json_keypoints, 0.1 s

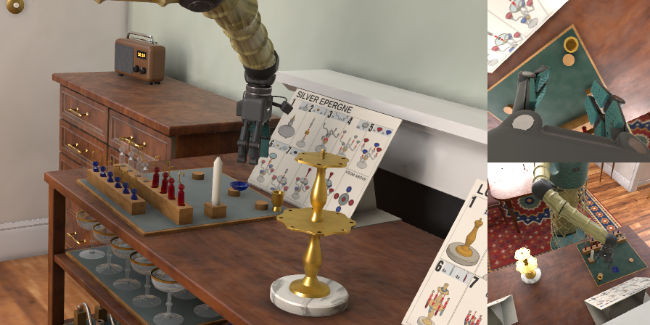R 897 -57 149, -1 0 -100, -75 -67 1, 74. Base. Camera -111 -1728 657, 49 83 -26, 87 -49 7
{"arm": {"points": [898.0, -56.7, 269.3, 931.9, -25.4, 149.0, 861.9, -87.9, 149.6]}, "base": [0.0, 0.0, 0.000]}

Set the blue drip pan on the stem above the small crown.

{"arm": {"points": [911.5, -8.7, 247.1, 944.9, 23.5, 126.9, 877.7, -42.0, 127.3]}}
